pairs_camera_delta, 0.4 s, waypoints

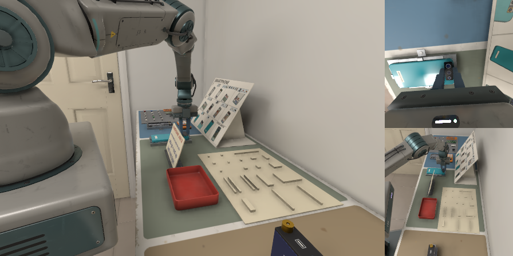R -36 16 929, -1 96 29, 97 -6 24, 19. Base. Camera 323, 1 -96 -29

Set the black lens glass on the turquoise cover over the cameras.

position x=+0 y=+3 z=+1 grip=-1 | base forward=+0 left=+0 turn_left=+0.0
